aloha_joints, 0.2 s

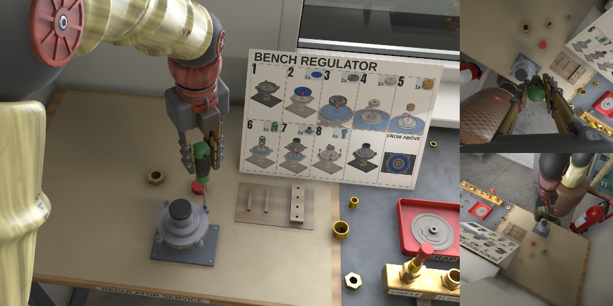R joints 12 -2 31 106 1 45 134, 482 -95 259, 0 1 -100, 55 -83 0, 30. Torso joints 253. Camera -37 -179 950, 61 4 -79, 7 -100 1
[0.212, -0.036, 0.543, 1.851, 0.009, 0.781, 2.339, 0.23, 0.253]

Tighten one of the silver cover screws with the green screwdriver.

[0.212, -0.041, 0.542, 1.854, 0.010, 0.773, 2.761, 0.16, 0.253]
